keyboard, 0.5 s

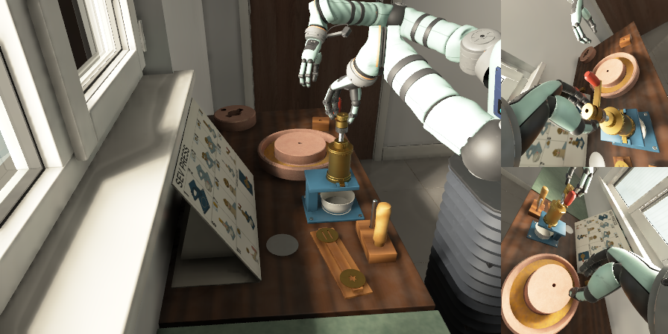R 156 410 1153, 0 100 0, -55 0 -84, 35, tips 13 16 105, 17 63 106, 3 63 105. L 191 395 861, 0 100 -1, 61 -1 -79, 31, tips 12 -18 104, 18 -61 106, 3 -62 106. Base. Camera 661, -3 52 86, 100 5 0

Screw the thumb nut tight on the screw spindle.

L> w1 q58
